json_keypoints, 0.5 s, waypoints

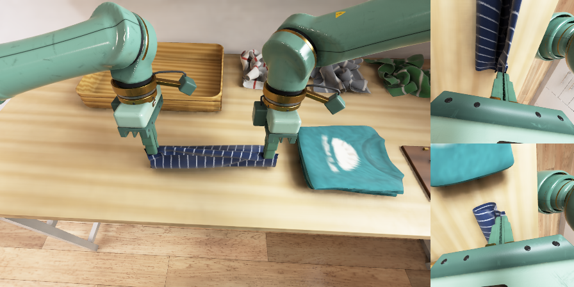R 448 -99 862, -21 0 -98, -98 0 21, 2. L 437 147 876, -20 0 -98, -98 0 20, 2. Base. Head 3 54. Camera 194 4 1238, 58 3 -81, 5 -100 0
{"right": {"points": [472.6, -98.0, 979.4, 458.3, -98.5, 859.8, 437.0, -98.5, 864.3]}, "left": {"points": [461.2, 147.8, 994.0, 426.2, 147.4, 878.6, 447.6, 147.4, 874.2]}, "base": [0.0, 0.0, 0.000], "head": [0.050, 0.950]}

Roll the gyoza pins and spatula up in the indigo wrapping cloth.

{"right": {"points": [504.8, -98.1, 974.4, 482.2, -98.4, 856.1, 462.9, -98.4, 861.5]}, "left": {"points": [496.9, 147.8, 987.3, 455.2, 147.8, 874.3, 474.5, 147.9, 869.0]}, "base": [0.2, 0.2, 0.000]}
